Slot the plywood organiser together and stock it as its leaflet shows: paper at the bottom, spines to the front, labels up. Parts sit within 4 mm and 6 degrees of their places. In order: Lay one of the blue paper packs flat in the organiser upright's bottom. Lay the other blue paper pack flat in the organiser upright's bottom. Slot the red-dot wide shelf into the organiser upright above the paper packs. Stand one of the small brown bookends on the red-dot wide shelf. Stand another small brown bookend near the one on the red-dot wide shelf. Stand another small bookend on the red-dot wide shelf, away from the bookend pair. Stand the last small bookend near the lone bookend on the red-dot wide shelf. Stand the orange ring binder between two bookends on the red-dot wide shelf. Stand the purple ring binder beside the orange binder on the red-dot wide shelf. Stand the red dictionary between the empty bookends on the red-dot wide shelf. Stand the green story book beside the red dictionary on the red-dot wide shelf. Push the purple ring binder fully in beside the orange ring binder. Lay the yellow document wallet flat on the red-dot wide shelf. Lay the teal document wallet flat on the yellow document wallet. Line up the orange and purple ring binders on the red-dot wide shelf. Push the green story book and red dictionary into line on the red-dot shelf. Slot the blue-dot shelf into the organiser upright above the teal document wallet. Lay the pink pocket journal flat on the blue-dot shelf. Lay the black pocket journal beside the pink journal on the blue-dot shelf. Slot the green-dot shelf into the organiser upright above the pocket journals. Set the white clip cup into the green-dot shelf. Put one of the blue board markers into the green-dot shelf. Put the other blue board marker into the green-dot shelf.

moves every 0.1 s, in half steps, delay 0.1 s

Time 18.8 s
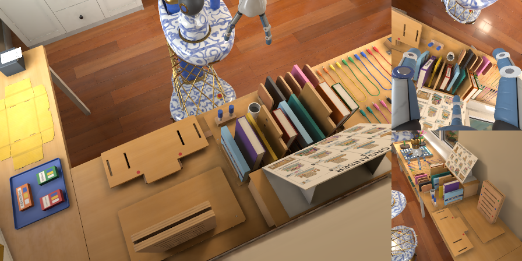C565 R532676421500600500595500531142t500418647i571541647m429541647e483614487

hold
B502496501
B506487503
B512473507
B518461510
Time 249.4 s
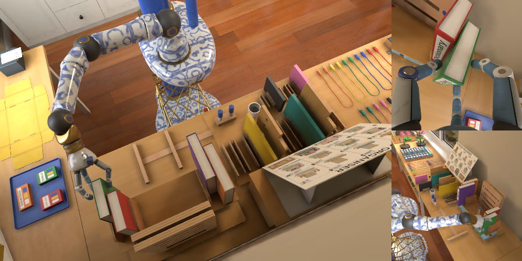C565 R398718297531565430409498458063t500460647i534519646m466520646e382683421

R473510569502506494500t500505500i496498500m504498500
R481522559504508486500t500505500m506496500
R494534541506514476500t500505500i496498500m504498500
R505538524506520470500t500505500i496498500m504498500
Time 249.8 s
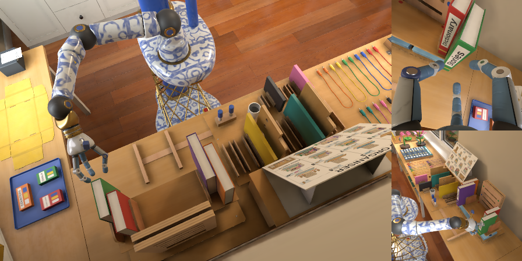C565 R393721311531563429407505463054t500465647i531518646m470517646e375684435

R514536513507522468500t500505500i496498500m503498500
R517532505507522468500t500501500i499500500m500499500
R520530500506522470500t500506498i493496498m507496498
R522528494504520471500t500501500i499499500m501499500
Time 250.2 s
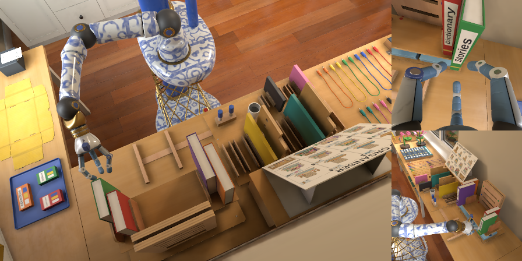C565 R396728313533560427406528480047t500469647i528516646m473516646e373687440

R523522486503516477500t500504499i496498499m504498499
R523516477503510484500t500498501i501501501m498501501
R521506472501506492500m499501501
R518502468
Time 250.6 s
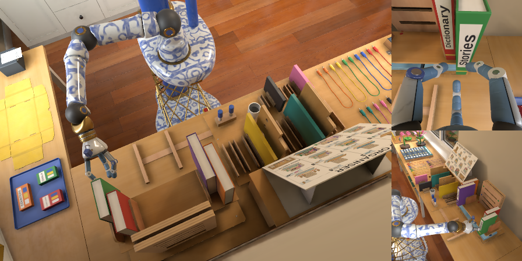C565 R401732310534556425410542490041t500472646i525515646m475514646e374688439

R517498466
R518500462i502500501
R519500460
R519500460
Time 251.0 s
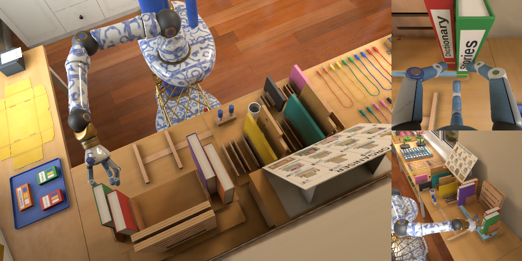C565 R404732302534556425410542491043t500470647i525515646m474515646e376688432

R517498459i503499501
R516498463
R514498471
R510500481
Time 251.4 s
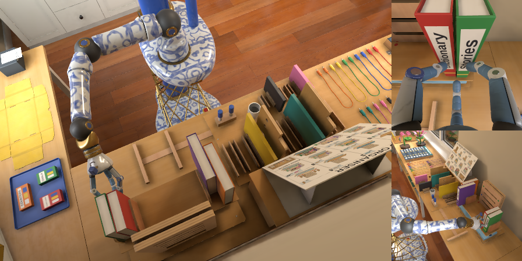C565 R408732295534557425410542491043t500471647i525515646m474515646e380689424

R505500489i503499501
R502500496
R497500507t500498501i504499501
R493500517e493488517
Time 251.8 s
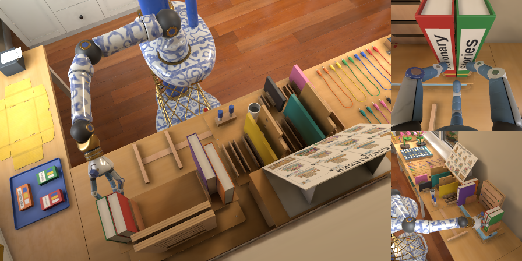C565 R409732293534556425410542491043t500471647i526515647m474515646e381689421

R494500515t500499500i501500500e494492515
R497500507i498501499e497498507
hold
hold
hold
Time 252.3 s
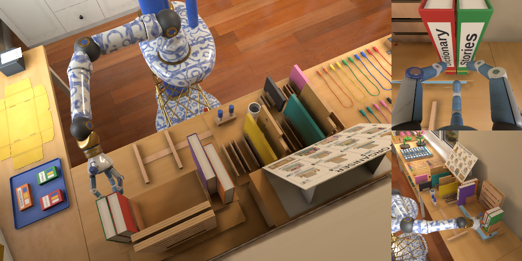C565 R408732295534556425410542491044t500469647i526515646m474515646e380688424

R492496518
R484492539
R475492554
R474498556
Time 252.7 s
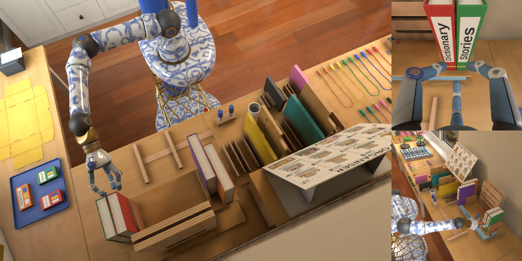C565 R405731301534556424410542491044t500469647i526515646m474515646e378687428

R479500550t500501500
R484498537
R491498520
hold
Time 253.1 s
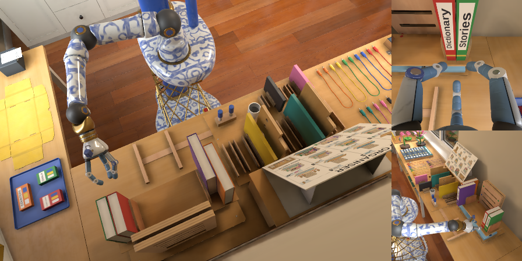C565 R401731309534556424410542491044t500470647i526515646m474515646e374687438

hold
hold
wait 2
R502500501501498503500
R504496502499498508500
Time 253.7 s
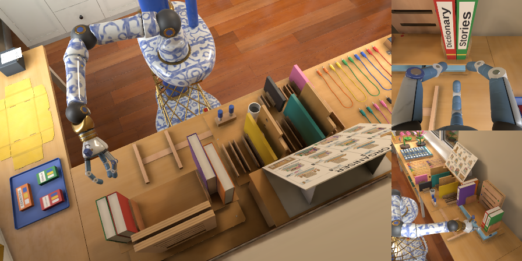C565 R401731310534556425410542491043t500470647i526515646m474515646e374687439

R510490502495496517500e502478505
R516484504494494526500e503476503
R524478506490492533500e505468504
R532472507485488539500e508456508
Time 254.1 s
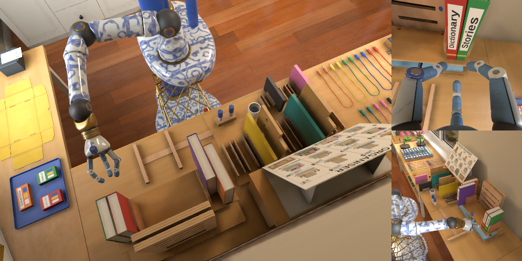C565 R403729311528558424405528486043t500470647i526515646m474515646e374684439

R544466510481484544500e509452508
R557460513478478547500e511452509
R572456520475472548500e515446511
R590458527473466549500e519440512
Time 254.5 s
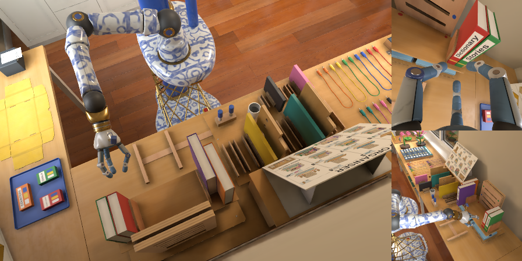C565 R413721313520554419404493471043t500470647i526515646m474515646e376674441

R607464539473458547500e521442511
R621476553474452546500e525440513
R625490568478448543500e529438512
R628504582483444541500e532438511
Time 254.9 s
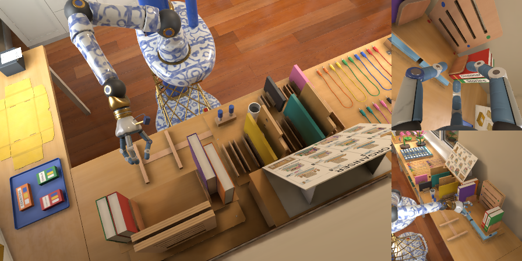C565 R436714322529546416426456450043t500470647i526515646m474515646e381662443

R622518593489444537500e532442511
R609530601494446534500e533448510
R593538602498450532500e531454509
R576540597500454526500e529460508
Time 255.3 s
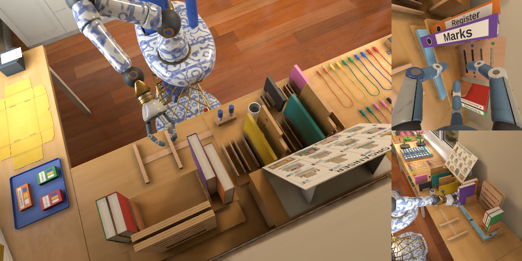C565 R460718343547550427463436433043t500470647i526515646m474515646e387650446

R558540588502460520500e526468506
R541534574503468519500e520476504
R527526555503478514500e514482504
R515514532503486508500
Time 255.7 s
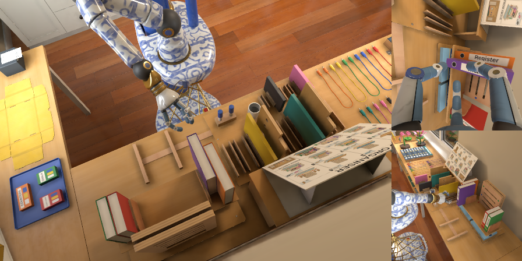C565 R472725359556557440489433427043t500470647i526515646m474515646e392643447

R507506514
hold
hold
hold
R509498478
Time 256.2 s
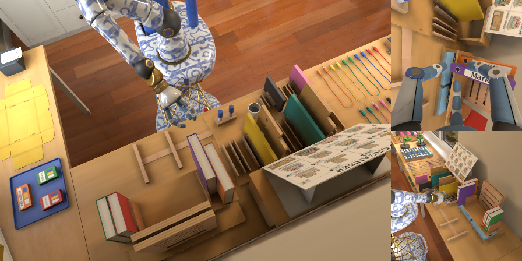C565 R474727364557560444496434425043t500470647i526515646m474515646e393642448

R518498458
R523496445
R524494443498500499500
R526494444
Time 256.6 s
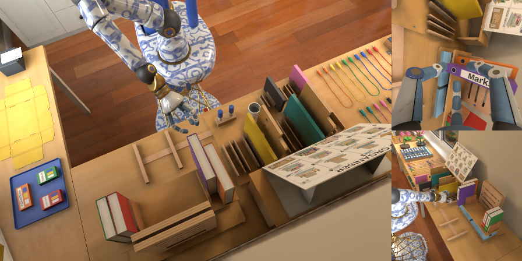C565 R477727356557560444496434425043t500470647i526515646m474515646e396642440

R524496447
R519496456
R515496465
R513498469
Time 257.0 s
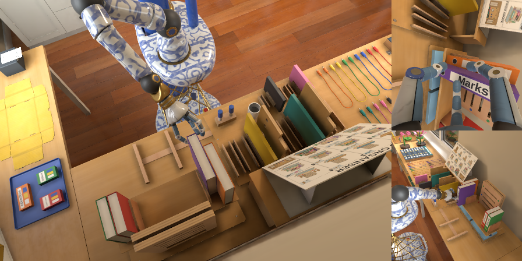C565 R482726345558559444496433426043t500470647i526515646m474515646e400642430

R515500469
R517500466
R517498466m499502501
R514498467m498503501
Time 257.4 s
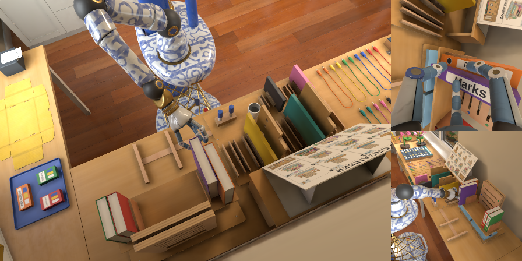C565 R485726338558559444496433426042t500470647i526515646m475513646e404642424

R512498471
R510500476
R507500483m498503501
R504500491m498504501
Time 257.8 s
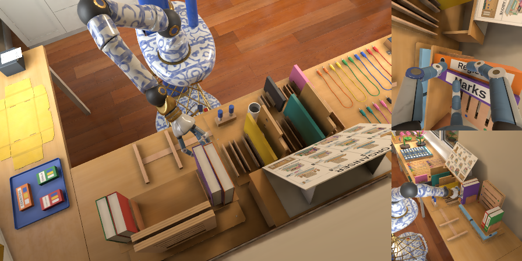C565 R487726332558559444496433426043t500470647i526515646m474514646e407643419

R501500498
R496500509
R492500518
R494500515m500499500
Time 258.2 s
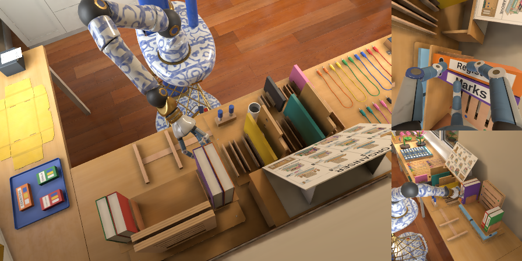C565 R487726332557559444496433426045t500470647i526515646m473517647e407643419

R497500507500498500500m501498500
hold
hold
hold
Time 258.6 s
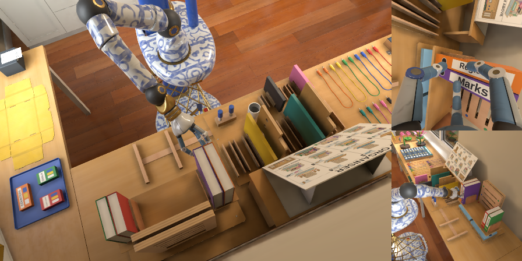C565 R487726334558559444497433426044t500470647i526515646m473516647e406643421

R492496518
R482492538t500502500i498499500m502498500
R476494553t500504499i496498499m505497498
R476498557t500502500i499499500m503498500
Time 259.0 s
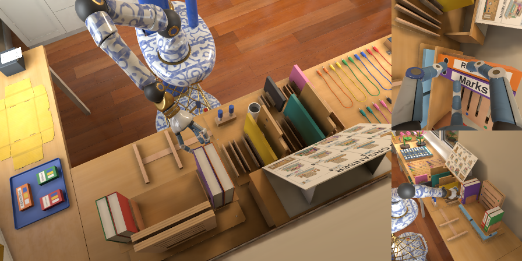C565 R485725338558559444497433426043t500471647i526515646m474515647e404642424

R479502550t500502499i498499499m504498499
R484500537t500506498i493496497m507496497
R492500518t500500501i499500500m499500500
R498500506t500498501i501501501
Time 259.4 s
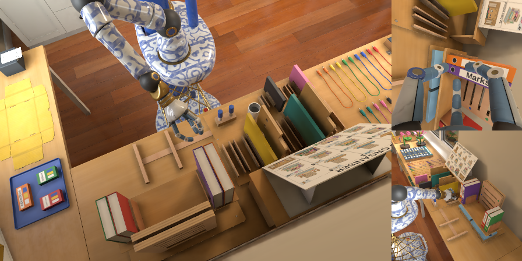C565 R480725348558559444497433426033t500475646i522513645m479512646e399641433

Rt500497501i503502502
hold
hold
R502500501
R513498499497492501500
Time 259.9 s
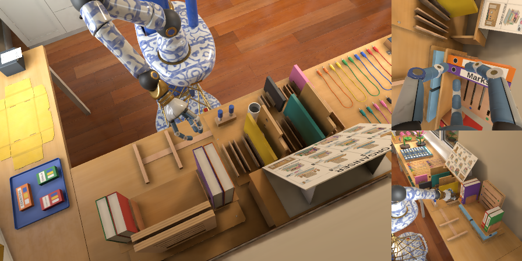C565 R480725349558559444497433426037t500473646i523513646m477513646e399641434

R538496497495478507500
R565496495491462511500
R588496498487448516500
R602498504484434522500
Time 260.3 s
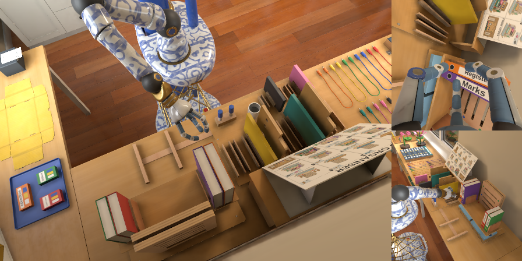C565 R488724348563560451511431429037t500473646i523513646m477513646e401642429

R611506510482426527500
R615514516479420530500e563522412
R611520519477418534500e576526413
R601526519475420539500e589524418
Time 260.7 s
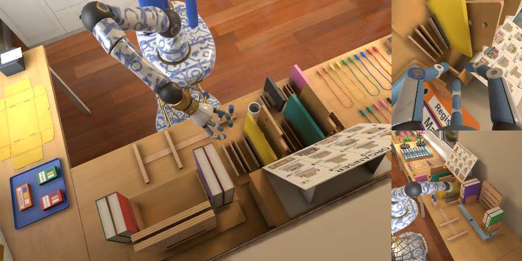C565 R511726351570568479555429456037t500473646i523513646m477513646e412646412

R591528517474426541500e599520431
R580526512475432539500e602518443
R568522509475442537500e599514457
R557520504477452534500e589512468
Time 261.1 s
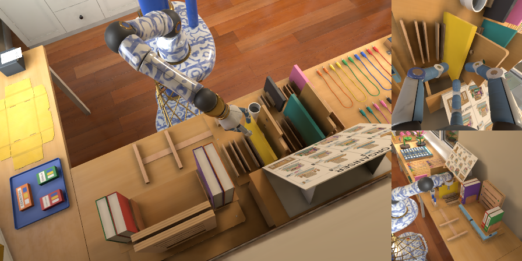C565 R530732355554584500584446508037t500473646i523513646m477513646e432651396

R542514503480462526500e574510479
R530508500485474520500e555506488
R517504501491486511500
R508502501496494505500
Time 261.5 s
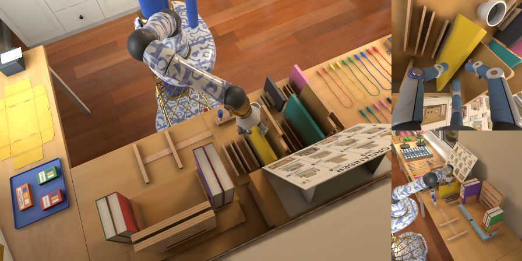C565 R539736356536593501586467540037t500473646i523513646m477513646e447653391

hold
hold
R512516497498498504500
R524534495498496506500
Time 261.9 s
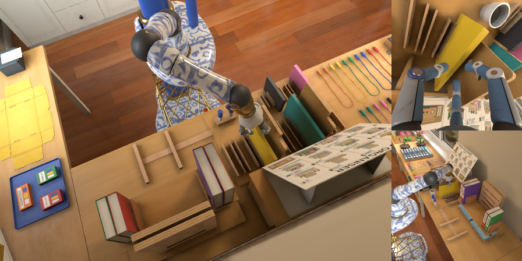C565 R540736356533594501585470543037t500473646i523513646m477513646e449653391

R526544496498496504500
R516542498497498501500
R511536500
R511530500
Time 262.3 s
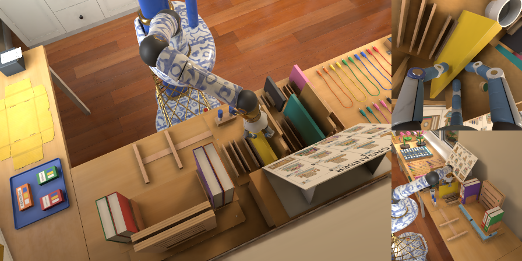C565 R544743355531595500585472545037t500473646i523513646m477513646e455657388

R504518500
hold
hold
Rt500502500i498499500m502499500
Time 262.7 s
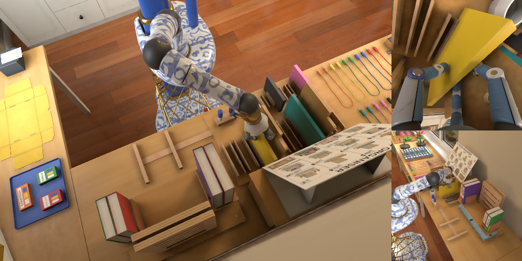C565 R545749355531595500585473545037t500473646i523513646m477513646e457659387

Rt500505500i496498500m504498500
hold
Rt500505498i493496497m507497497
Rt500512495i485491493m516491493
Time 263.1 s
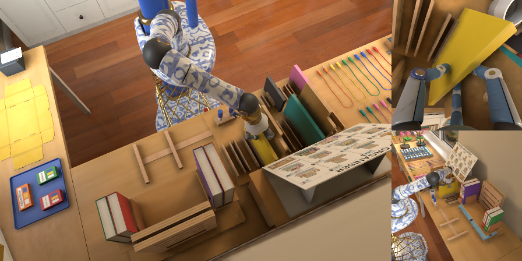C565 R545749355531595500585473545029t500478646i520512646m480511646e457659388

Rt500500501i500500501m500500501
Rt500502500i500499501m499500501
Rt500505498i499496499m501498499
Rt500508496i492494495m508495495
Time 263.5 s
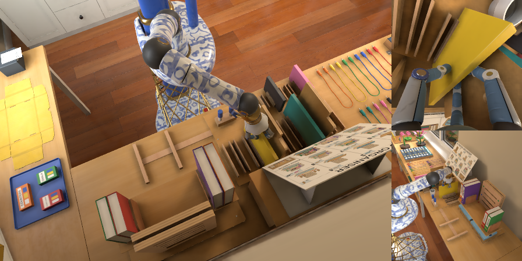C565 R545748355531595500585473545022t500479646i515510645m485510645e457659388

Rt500513494i486490491m514491492
Rt500518491i481487487m518488488
Rt500520489i483487487m516488488
R502498501t500523488i486486489m514487489
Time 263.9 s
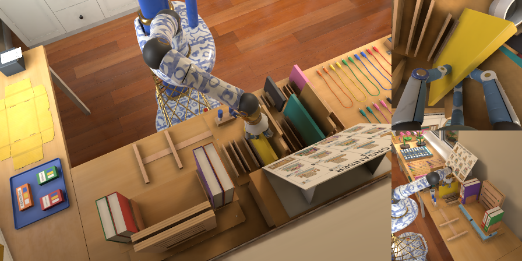C565 R545749355531595500585473545011t500481645i507509642m493508642e457659388

Ri488486490m513486490
Ri489485491m512485490
Rt500521489i489484490
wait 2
R500486504498502506500t500522488i490484489m511484489
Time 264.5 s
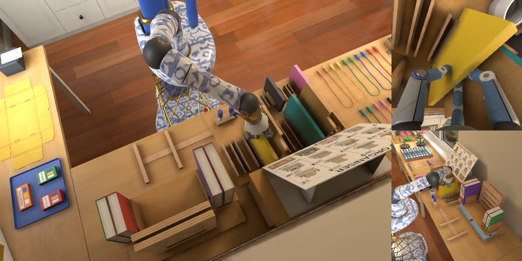C565 R545749355530595499585473545010t500481645i506508642m493508642e457659388

R501474509495502511500
R499462513
R496456514498500504500i491484491m510484490
R491454511497500507500e497474516
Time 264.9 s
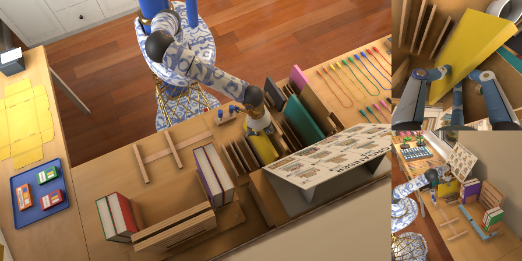C565 R545744356525597497587479545010t500481645i506508642m493507642e460655390

R492460509495502511500
R491470505495502513500t500525486i493485492m509486491
R490476504494502515500
R491476505491502516500t500525486i494487493m507486492
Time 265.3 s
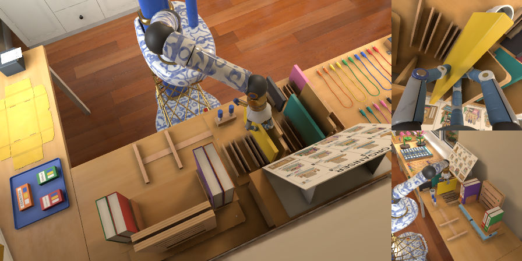C565 R543736358517598493589487545008t500480646i506505641m493505641e461649394

R493474506491502516500
R495474507493504517500
R497474507494502515500i495486494m506486493
R500482506496502509500
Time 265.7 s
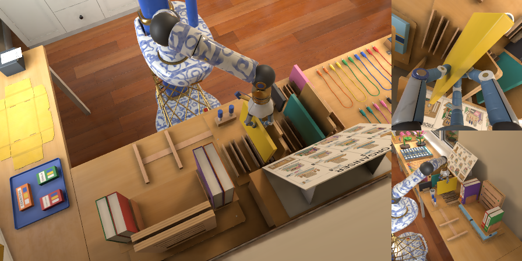C565 R541731359506599487590500543008t500480646i506505641m493505641e465645398

R499492502i496486494
hold
Rt500526485i497486494m505485493
hold
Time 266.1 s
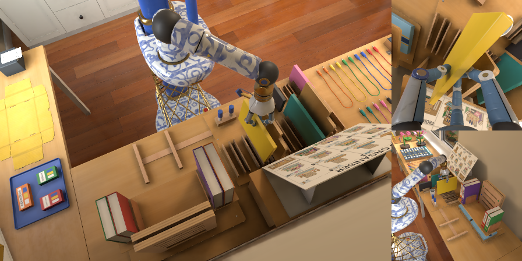C565 R541729359503599486590503543008t500480646i506505641m493505641e467644399

Ri498486495m504485494
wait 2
R494470500498502499500m503484494
R488440497497508497500t500526484i499486496
R483414495495512491500
R478400491496516490500e466462534
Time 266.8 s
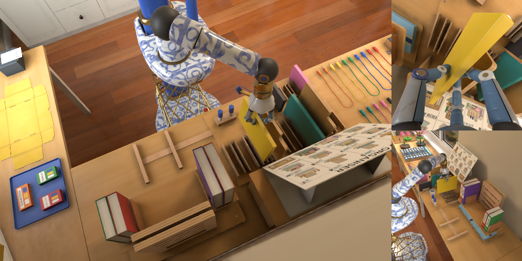C565 R540724359504599485591503540008t500480646i506505641m493505641e466641401

R474394485494520489500e466464535
R473394478493524486500
R470398472490528483500
R466402468488530482500t500527484i499486496m502485495
